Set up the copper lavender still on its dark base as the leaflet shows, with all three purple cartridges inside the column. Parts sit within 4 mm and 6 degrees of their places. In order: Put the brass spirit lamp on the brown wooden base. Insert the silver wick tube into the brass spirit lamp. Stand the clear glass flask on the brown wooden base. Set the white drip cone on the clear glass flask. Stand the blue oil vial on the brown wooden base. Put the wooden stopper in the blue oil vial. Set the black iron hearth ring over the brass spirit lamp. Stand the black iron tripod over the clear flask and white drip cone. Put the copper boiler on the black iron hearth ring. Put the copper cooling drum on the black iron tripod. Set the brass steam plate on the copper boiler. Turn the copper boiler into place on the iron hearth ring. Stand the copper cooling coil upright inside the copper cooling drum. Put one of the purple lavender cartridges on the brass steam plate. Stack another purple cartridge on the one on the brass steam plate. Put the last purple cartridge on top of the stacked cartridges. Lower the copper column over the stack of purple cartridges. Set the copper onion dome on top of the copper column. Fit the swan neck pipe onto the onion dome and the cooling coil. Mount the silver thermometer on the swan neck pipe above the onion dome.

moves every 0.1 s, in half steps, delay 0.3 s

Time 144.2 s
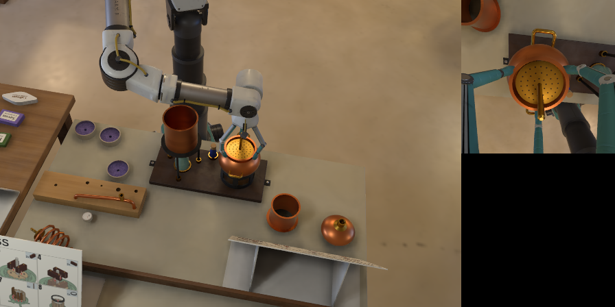C552 R526799489499600500416499555099t500446699i548529700m451530700e439710484

Rt500490500i506503500m493503500
Rt500486501i510505500m490505500
Rt500491501i507503500m493503500
Rm498501500
Ri501500500
hold
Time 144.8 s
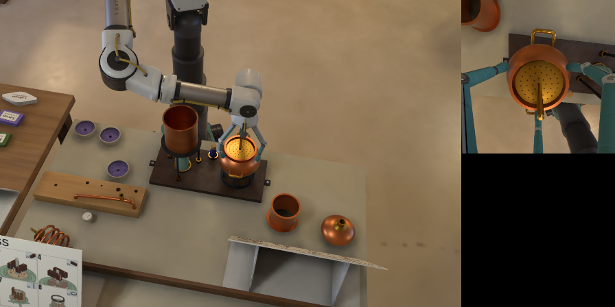C552 R526799489499600500416500555120t500433699i557533700m442534700e439710484

R503490503
R503476503
R503452503
R500430503
R500406503
R500386503
R492386491498498504500t500505500i496497500m504497500
